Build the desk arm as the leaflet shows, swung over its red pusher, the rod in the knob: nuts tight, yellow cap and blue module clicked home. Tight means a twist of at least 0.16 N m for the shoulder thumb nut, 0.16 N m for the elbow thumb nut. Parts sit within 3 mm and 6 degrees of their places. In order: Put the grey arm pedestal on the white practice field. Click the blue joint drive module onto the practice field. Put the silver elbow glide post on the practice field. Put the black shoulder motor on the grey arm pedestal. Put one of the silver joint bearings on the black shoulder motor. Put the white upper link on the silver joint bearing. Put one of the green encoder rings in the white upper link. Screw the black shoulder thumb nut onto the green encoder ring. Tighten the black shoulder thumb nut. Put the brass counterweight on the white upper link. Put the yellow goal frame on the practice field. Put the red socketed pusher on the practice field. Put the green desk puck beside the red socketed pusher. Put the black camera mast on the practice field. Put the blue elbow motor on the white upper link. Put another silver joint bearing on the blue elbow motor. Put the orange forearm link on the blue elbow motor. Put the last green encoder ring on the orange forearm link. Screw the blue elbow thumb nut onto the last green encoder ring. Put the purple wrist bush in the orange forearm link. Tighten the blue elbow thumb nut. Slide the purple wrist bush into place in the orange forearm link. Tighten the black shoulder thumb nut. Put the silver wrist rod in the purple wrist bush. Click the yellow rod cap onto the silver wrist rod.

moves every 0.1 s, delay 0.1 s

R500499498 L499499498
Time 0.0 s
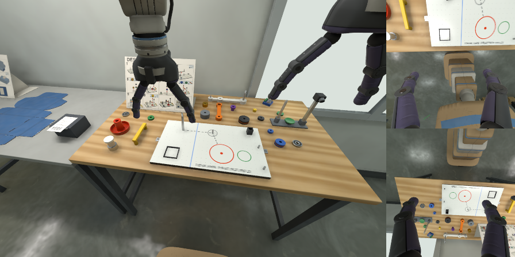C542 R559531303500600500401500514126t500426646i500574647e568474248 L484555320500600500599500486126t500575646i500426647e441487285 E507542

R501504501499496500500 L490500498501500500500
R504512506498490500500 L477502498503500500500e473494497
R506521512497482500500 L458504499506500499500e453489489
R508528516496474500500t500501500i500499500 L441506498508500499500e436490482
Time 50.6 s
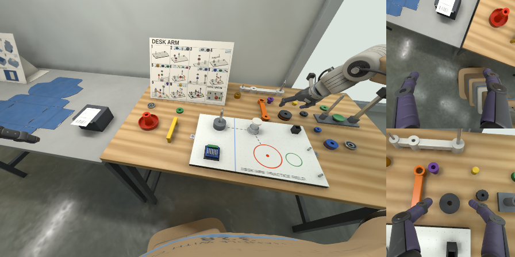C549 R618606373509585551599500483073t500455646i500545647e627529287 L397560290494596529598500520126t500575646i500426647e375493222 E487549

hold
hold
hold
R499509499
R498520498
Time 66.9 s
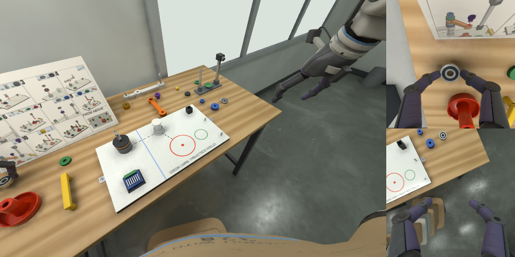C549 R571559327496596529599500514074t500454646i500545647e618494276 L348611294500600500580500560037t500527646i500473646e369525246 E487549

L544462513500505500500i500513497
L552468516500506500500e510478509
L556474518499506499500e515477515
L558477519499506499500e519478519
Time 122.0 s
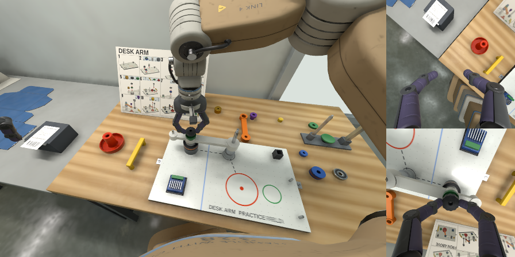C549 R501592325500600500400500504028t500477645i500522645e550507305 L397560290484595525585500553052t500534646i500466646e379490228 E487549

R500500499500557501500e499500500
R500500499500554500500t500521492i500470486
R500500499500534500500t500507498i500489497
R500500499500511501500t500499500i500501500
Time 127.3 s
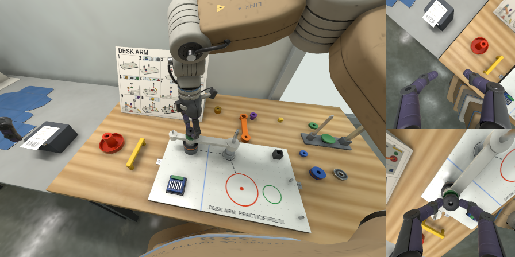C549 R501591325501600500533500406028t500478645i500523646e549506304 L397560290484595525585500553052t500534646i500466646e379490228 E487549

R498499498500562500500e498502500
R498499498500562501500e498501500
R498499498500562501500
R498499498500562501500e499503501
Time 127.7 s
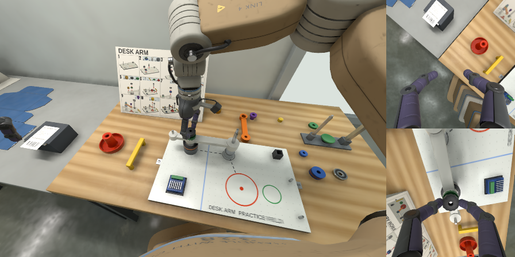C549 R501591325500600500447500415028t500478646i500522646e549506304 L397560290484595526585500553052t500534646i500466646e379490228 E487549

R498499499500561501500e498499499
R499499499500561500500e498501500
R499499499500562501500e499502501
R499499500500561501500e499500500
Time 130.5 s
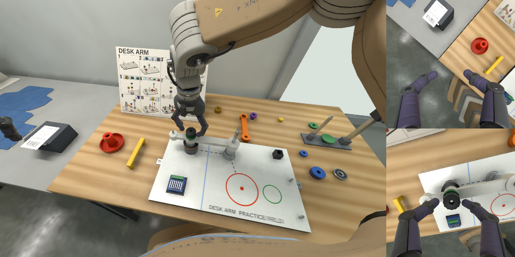C549 R501592325501600500594499467045t500469646i500531647e546497298 L398560290484595526585500553052t500534646i500466646e380490228 E487549

R501498499500439500500e500501500
R501498499500438500500
R501498499500439500500t500505500i500495500e500500500
R502499499500438500500e501503503
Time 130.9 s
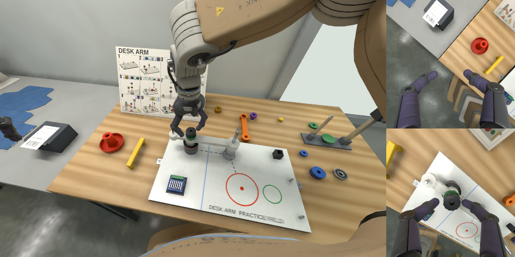C549 R501591325501600501586499552045t500469646i500531647e546496298 L398560290484595525585500553052t500534646i500466646e379490228 E487549

R502500500499442500500t500505500i500495500
R501499499499463500500t500505500i500495500
R501498499t500505500i500495500
Rt500505500i500499500
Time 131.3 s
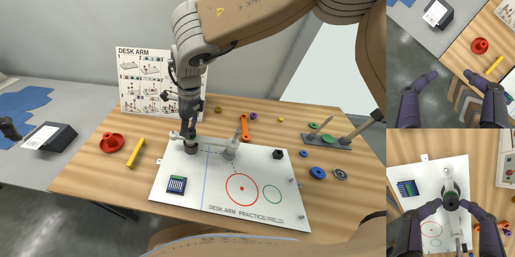C549 R501591325500600500536499593033t500476646i500526647e546496297 L398560290484595525585500553052t500534646i500466646e379490228 E487549

Rt500501500i500498499
R501499499500504501500t500510496i500483494
R501499499500524500500t500520491i500468486
R501499499500547500500t500527487i500459479
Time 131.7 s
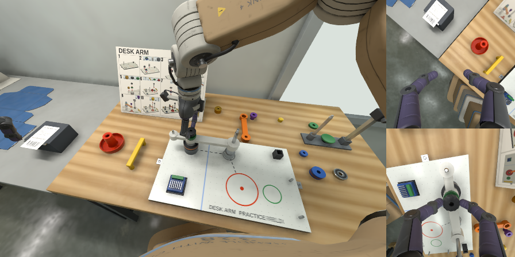C549 R501591325500600500540500592030t500478646i500524646e546496298 L398560290484595526585500553052t500534646i500466646e379490228 E487549

R501499499500560500500
R502498499501562500500
R502498498501561500500t500525489
R501499498500561500500
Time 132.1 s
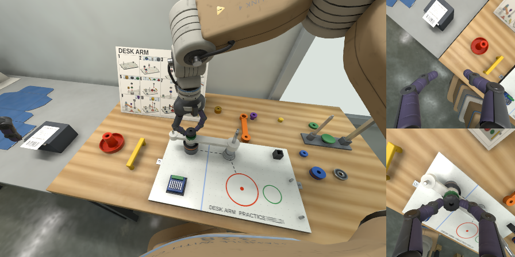C549 R501592325501600501598499519028t500479645i500524646e548501301 L398560290484595525585500553052t500534646i500466646e379490228 E487549

R501499497500560500500
R501498497500560500500
R500498497500562500500e499508504
R500499497500561500500e498505502
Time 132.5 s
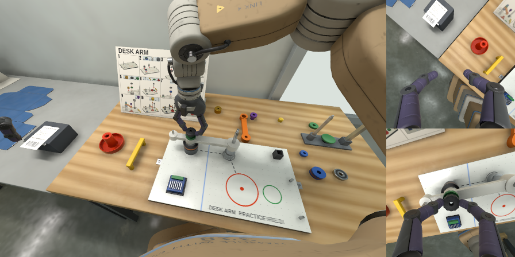C549 R501592325501600500584499446028t500479645i500524646e549505304 L398560290484595525585500553052t500534646i500466646e379490228 E487549

R500499497500562500500e498504501
R499498497500560501500e498502500
R499498497500562501500e498500499
R498499497500560501500e498501500
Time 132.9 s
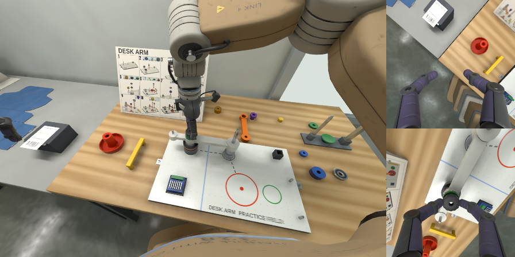C549 R501592325501600500510500401028t500479645i500523646e549506304 L397560290484595525585500553052t500534646i500466646e379490228 E487549

R498499497500560501500e498501500
R498499498500561501500e498501500
R498499498499560501500e498503501
R498499499500560501500e498501500
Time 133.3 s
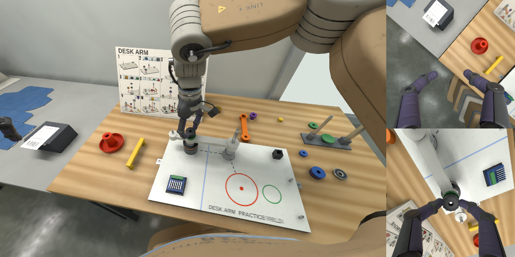C549 R501592325500600500430500429028t500478645i500523646e549506305 L397560290484595525585500553052t500534646i500466646e379490228 E487549

R498499499500560501500t500527488i500462481e498501500
R498498499500561501500e497501500
R498499500500561501500e498501500
R499499500500561501500e498500500
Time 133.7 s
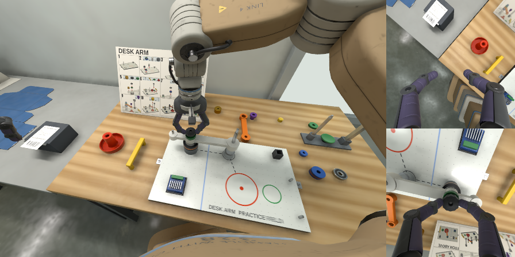C549 R501592325500600500400500510028t500478646i500522646e550506305 L397560291484595525585500553052t500534646i500466646e379490228 E487549

R499499500500561500500
R500499500500557500500t500521491i500471487e499507503
R500499500501538501500t500507498i500489497
R500499499501512501500t500499500i500501500
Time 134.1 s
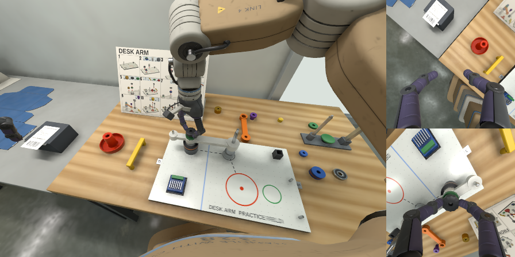C549 R501592325500600499440500580028t500477646i500522646e550508306 L397560291484595525585500553052t500534646i500466646e379490228 E487549

R501499499500478500500t500497500i500503500
R501499499500453500500t500496500i500505500
R501499499500442501500t500493500i500507500e497488493
R502498500500438501500t500494500
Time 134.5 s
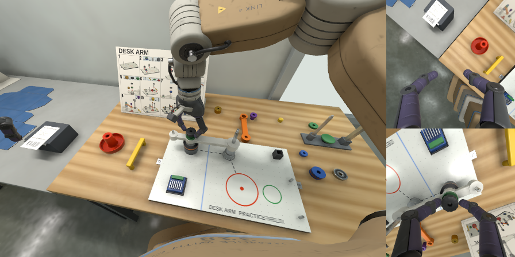C549 R501592325500600500414500552037t500473646i500526646e550507305 L398560290484595525585500553052t500534646i500466646e379490228 E487549

R502498499500438500500i500503500
R501499499500439500500t500499500
R501499499500438500500t500501500
R501498499500438501500e494489491
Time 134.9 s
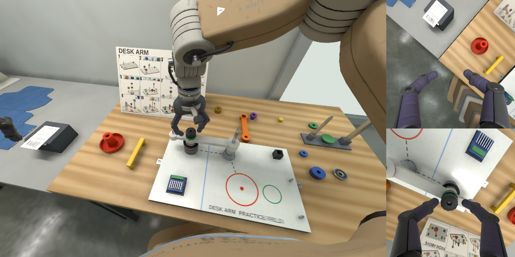C549 R500592325500600499406500466046t500468646i500530646e548502302 L398560290484595525585500553052t500534646i500466646e379490228 E487549

R502498499500438501500
R502499499500440500500e495495494
R501499499500439500500e497501499
R501499499500439500500e498503501
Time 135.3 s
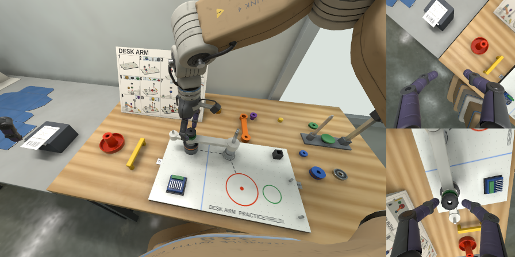C549 R501592325501600499469499405045t500469646i500530646e547498299 L398560290484595525585500553052t500534646i500466646e379490228 E487549

R501499499500440500500
R501499499500439500500e498501499
R501498499500439501500e500501501
R502499499500438501500e500501501
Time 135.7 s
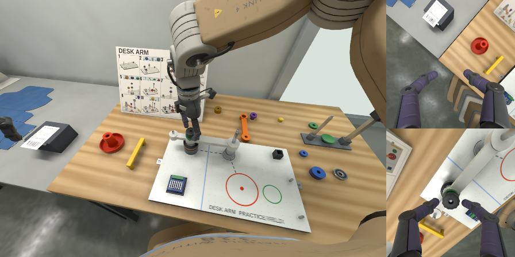C549 R500592325501600499553499415045t500469646i500530646e546497298 L398560290484595525585500553052t500534646i500466646e380490228 E487549

R502499499500438500500e499501500
R501499499501439500500e498501500
R501498499500439500500e499501500
R501498499500439500500e500501500
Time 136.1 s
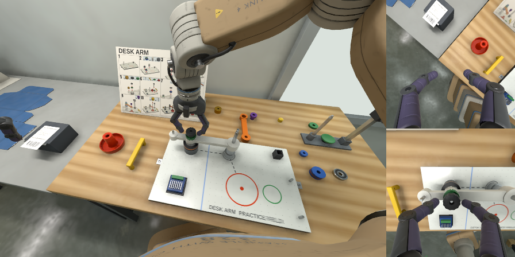C549 R501592325501600500599499489045t500469646i500530646e546498298 L398560290484595525585500553052t500534646i500466646e379490228 E487549

R501499499500440501500e500501501
R501499499500439501500t500505500i500496500e500500500
R502499499500438500500e499501500
R502499499500443500500t500505500i500496500
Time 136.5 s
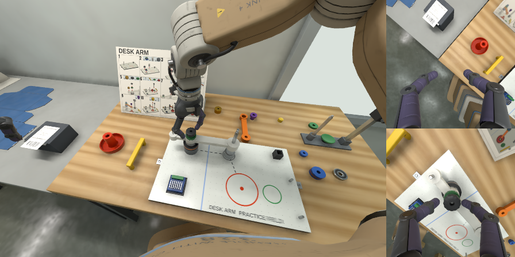C549 R500592325500600501571500570041t500471646i500529646e547497298 L398560290484595525585500553052t500534646i500466646e379490228 E487549

R501499499500464500500t500505500i500496500
R501499499t500505500i500496500
Rt500505500i500501500
Rt500502500i500501500
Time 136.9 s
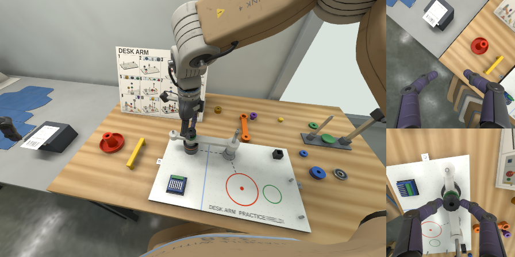C549 R501592325500600501535499594032t500477646i500526647e546496297 L398560290484595525585500553052t500534646i500466646e379490228 E487549

R501499499500504500500t500509497i500485496
R502499500500524500500t500520492i500469488
R502499500500547500500t500527487i500460480
R501499499500558500500i500462481
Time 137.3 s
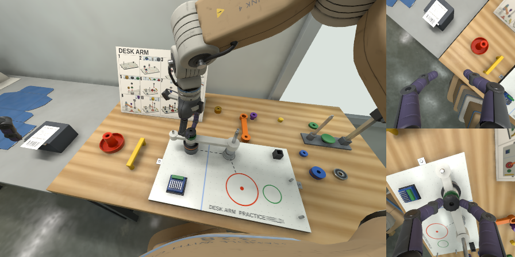C549 R501592325500600500555500583029t500479646i500524646e546497298 L398560291484595525585500553052t500534646i500466646e380490228 E487549

R501498498501562500500t500528487i500461481
R501498498501561500500t500527487
R501499498500561500500
R501498498500562500500
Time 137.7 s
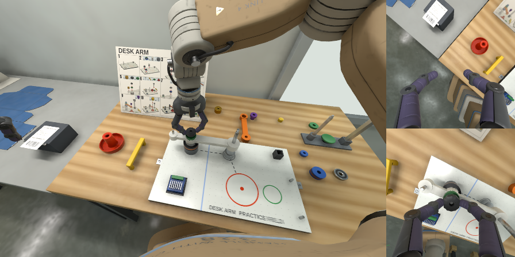C549 R501592325501600501599499510028t500480645i500524646e548501301 L398560290484595525585500553052t500534646i500466646e379490228 E487549

R501498497500562500500
R501499497500560500500e500509505
R500499497500561501500e499504502
R500498496500561500500e500503501
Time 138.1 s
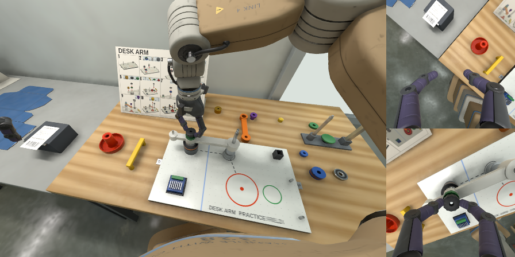C549 R501592325501600500570499429028t500479645i500524646e549506304 L398560290484595525585500553052t500534646i500466646e379490228 E487549

R500498496500561500500e498502500
R499499497500561500500e498502500
R498498497500561501500e498501500
R498498497500560501500e499501500
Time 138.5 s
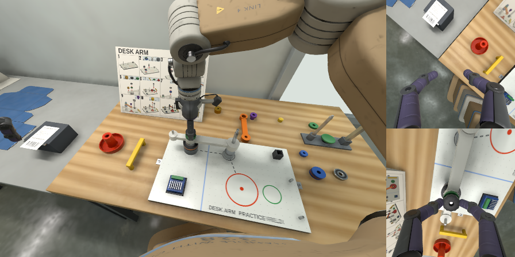C549 R501592325501600500489500401028t500479645i500523646e549506304 L397560290484595525585500553052t500534646i500466646e379490228 E487549

R498499497500561501500e499501500
R498498498500560501500e498501500
R498498498500561501500e498500500
R498499499500560501500e498502501
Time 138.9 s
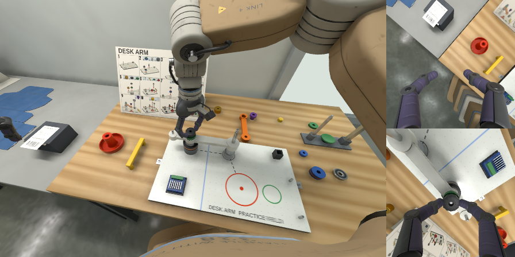C549 R501592325500600499416500446028t500479645i500523646e550506305 L397560290484595525585500553052t500534646i500466646e379490228 E487549

R498499499500562501500e498501500
R498498499500560500500e498501499
R498498500500561500500e496501499
R499499500501562500500e498501500
